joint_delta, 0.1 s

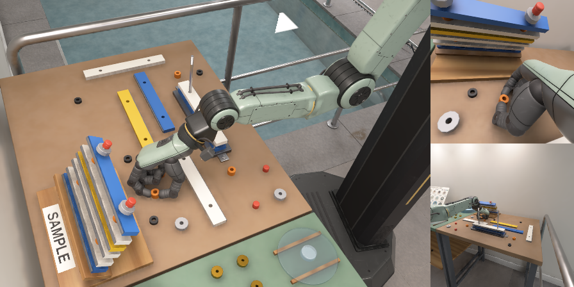R joints -11 13 85 -1 -56 36, 692 155 -3, 11 36 -93, 96 -29 0, 5, tips 23 38 128, 24 71 130, 8 52 81, -13 48 73. Torso joints 684. Base. Camera 733 692 812, -20 -63 -75, -98 20 9

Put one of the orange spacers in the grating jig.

R500499502500498501495t500504499i501495498m500500497r500501498
